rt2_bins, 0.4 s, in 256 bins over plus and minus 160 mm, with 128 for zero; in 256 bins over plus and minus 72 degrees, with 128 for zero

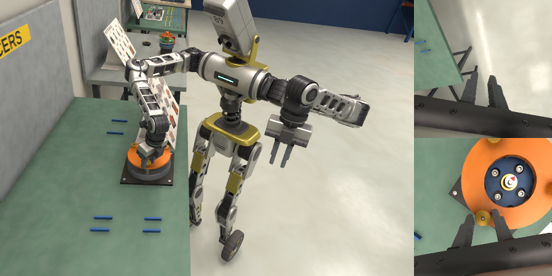R 471 -83 98, 0 -25 -97, -100 0 0, 34. L 431 384 353, 12 3 -99, -24 97 0, 20. Base. Camera 1076 531 824, -71 -42 -56, -58 81 12

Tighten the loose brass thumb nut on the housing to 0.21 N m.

0 128 127 126 151 128 138 175 128 128 128 128 128 128 208 128 128 128
